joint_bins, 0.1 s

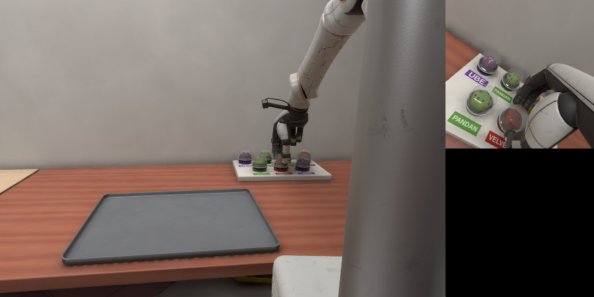R joints -3 45 76 -4 24 -10, 850 62 871, 3 0 -100, 100 7 3, 53, tips 21 29 176, 34 104 178, 9 104 178, -14 57 94, -30 55 85. Torso joints 491. Base. Camera -215 249 1143, 97 2 -22, 3 -100 0

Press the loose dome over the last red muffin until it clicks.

128 128 128 128 128 128 100 128 128 128 128 128 128 128 128 128 128 128 128 128 128 128 128 128 128 128
